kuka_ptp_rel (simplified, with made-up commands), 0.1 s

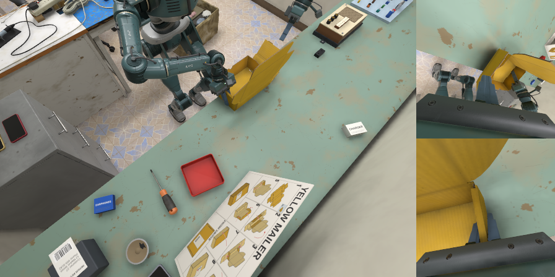R joints 82 33 -95 100 55 -74 76, 542 -118 821, 46 -2 -89, -4 -100 0, 10. L joints 92 57 -87 84 -60 76 -135, 520 242 949, 7 -57 -82, 33 -77 55, 0. Torso joints 312. Base. Camera 868 -527 1576, -30 26 -92, 68 74 -2

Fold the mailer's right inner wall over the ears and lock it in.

R: GRIP(8.8)
L: PTP_REL {A1 -1.71, A2 -0.15, A3 0.83, A4 -2.38, A5 1.72, A6 1.22, A7 -6.15}
